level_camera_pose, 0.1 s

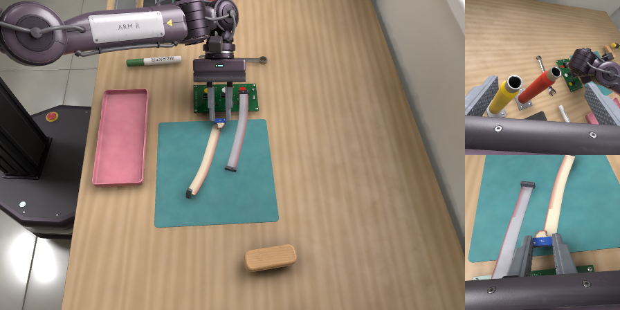R -4 666 467, 3 64 -77, -100 0 -4, 24. L -86 427 859, 61 56 -56, -40 -39 -83, 110. Camera 693, 3 87 48, 100 -3 0
R499667367503564423400500496024 L479607465561556444460461417110

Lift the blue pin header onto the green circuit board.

R499668367503564423400500497000
